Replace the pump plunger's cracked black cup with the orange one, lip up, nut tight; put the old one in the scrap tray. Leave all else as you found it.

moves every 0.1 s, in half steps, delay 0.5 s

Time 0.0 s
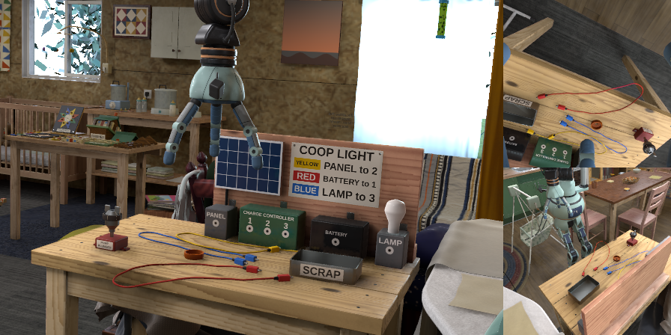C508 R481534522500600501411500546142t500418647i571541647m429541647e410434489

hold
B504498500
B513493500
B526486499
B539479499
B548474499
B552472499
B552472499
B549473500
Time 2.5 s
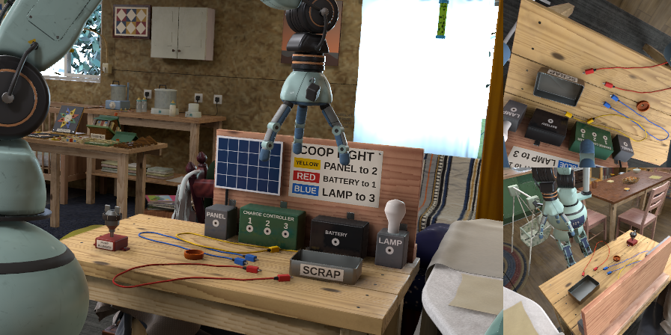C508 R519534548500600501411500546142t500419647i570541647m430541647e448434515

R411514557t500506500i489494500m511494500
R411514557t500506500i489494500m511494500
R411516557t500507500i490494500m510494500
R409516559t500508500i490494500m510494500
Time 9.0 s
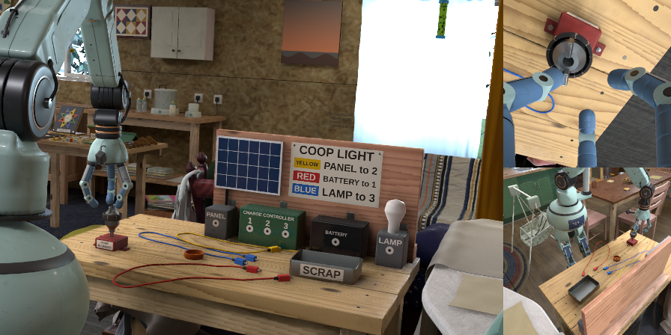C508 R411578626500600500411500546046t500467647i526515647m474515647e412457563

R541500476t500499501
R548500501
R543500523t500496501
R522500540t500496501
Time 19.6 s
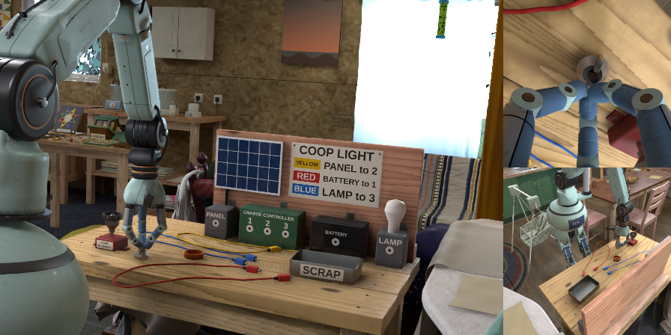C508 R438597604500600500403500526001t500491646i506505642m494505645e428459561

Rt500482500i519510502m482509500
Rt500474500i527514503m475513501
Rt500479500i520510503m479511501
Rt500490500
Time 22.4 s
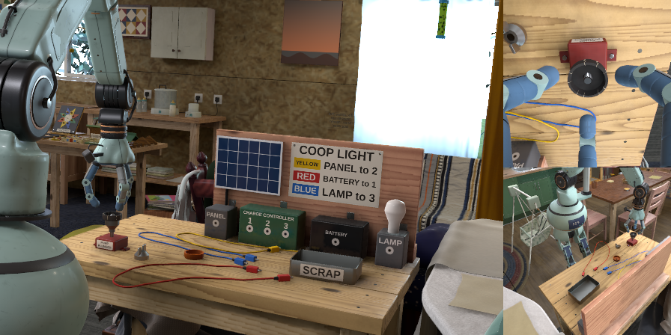C508 R417580618500600500443500582060t500462646i533519646m467519647e415453560

hold
hold
Rt500505500i496498500m504497500
hold
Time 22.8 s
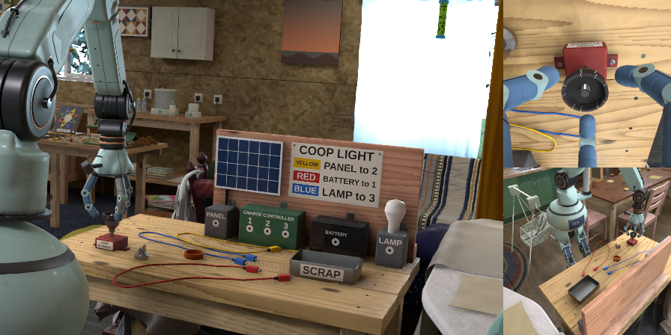C508 R417584618500600500443500582060t500462646i533519646m467519647e415456562

Rt500505500m504497500
Rt500505500i496498500m504498500
Rt500504500m504498500
Rt500505500i496498500m504498500
Rt500499500i496498500m504498500
Rt500499500m504497500
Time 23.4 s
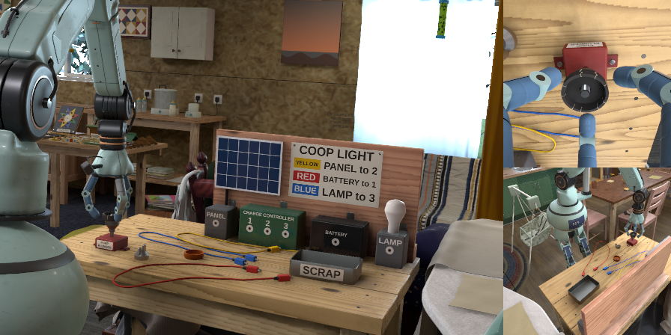C508 R417584618500600500443500582052t500467646i530517646m470517646e415456562

Ri497498501m499500500
Ri496498500m499500500
Rt500504499i497498499m504498499
Rt500508498i494496497m510495497
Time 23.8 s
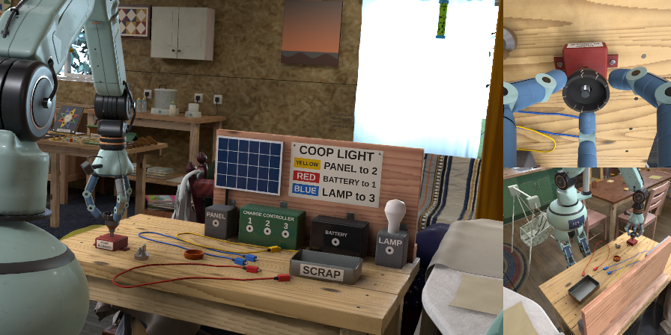C508 R417584618500600500443500582044t500471647i526515646m474515647e415456562

Rt500510497i491494496m513493495
hold
R500494500i490495496m510492496
R500482500
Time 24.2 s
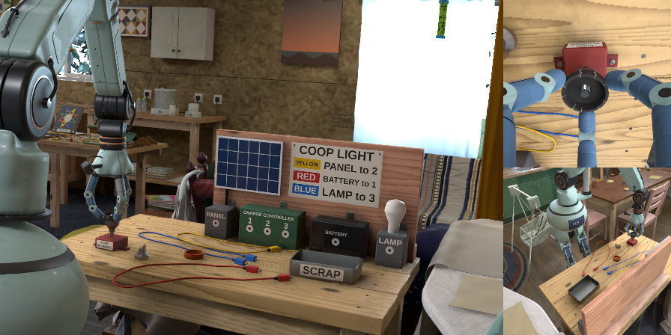C508 R417584618500600500443500582042t500469647i523514647m474515647e415456562

R502472500
R504464499
R515468494498504500500
R535476492500510500500
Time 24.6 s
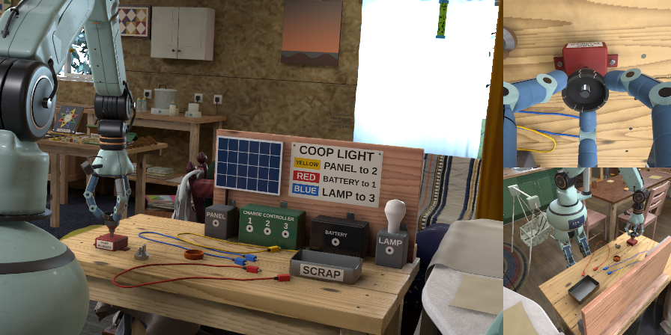C508 R417583618500600500443500582039t500471646i523513646m477514646e415455561

R562486485500516500500
R585494477500520500500
R601498474500522500500
R606500472500522500500
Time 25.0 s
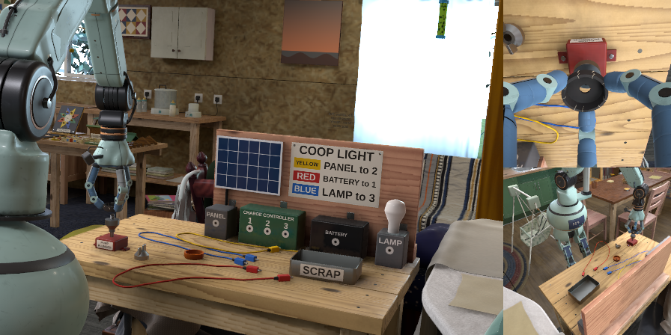C508 R418577618500600500444500583038t500471646i522513646m477513646e416451558

R604500471498520499500
R604500471498520499500
R605500473500520500500
R606500472502522500500
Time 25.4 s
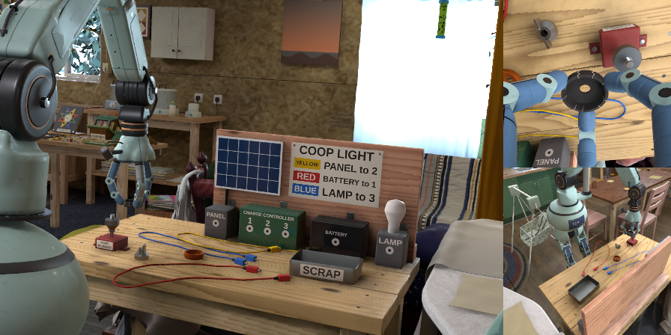C508 R435575614500600500456499590038t500471646i522513646m477513646e424450555

R606500472500522498500i492494496m509494496
R603500473500520498500
R605502473500520498500
R605500473500520498500
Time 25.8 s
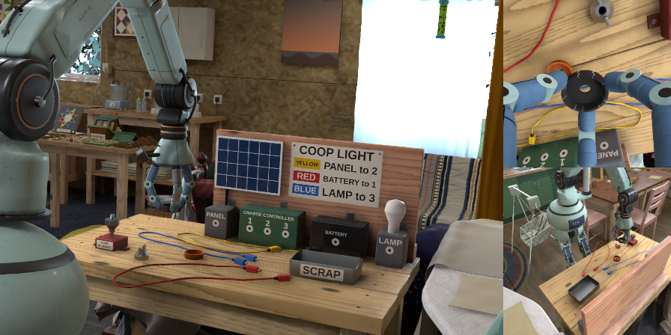C508 R458575608499600500470500595038t500471646i522513646m477513646e435451552

R605500473500520498500
R606500470500522500500
R606500470500522500500
R605500473500520498500
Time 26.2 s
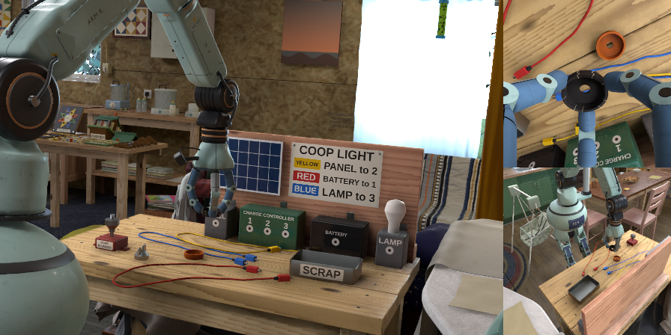C508 R481575602500600500486500599038t500471646i522512646m477513646e446454549

R605502473500520498500
R605500473500522498500
R599508474500522498500
R589522476500520498500
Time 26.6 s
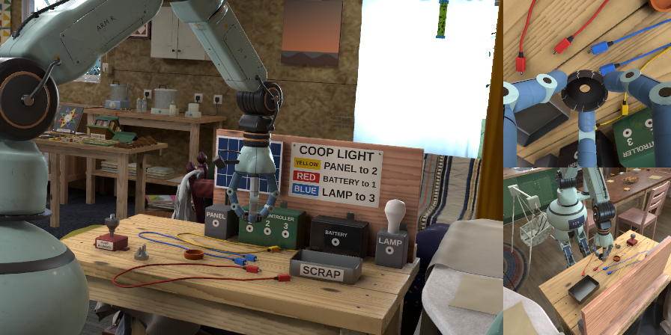C508 R504575596499600500501500600038t500471646i522512645m477513646e457460546

R564532483500520500500
R531534491502520500500
R510526498501516498500
R500512502500508498500m508493497
